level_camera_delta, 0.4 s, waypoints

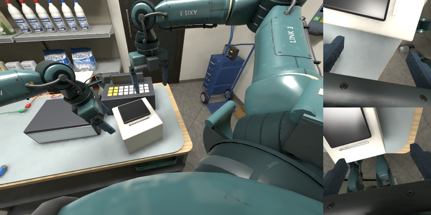R -39 264 380, 3 100 -5, 90 0 43, 99. L -197 350 288, 25 96 13, 47 0 -88, 99. Base. Head -40 45. Camera 544, 0 71 71, 100 0 0

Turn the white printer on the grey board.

R506522512498557500500 L500500500 B500499500 E501500
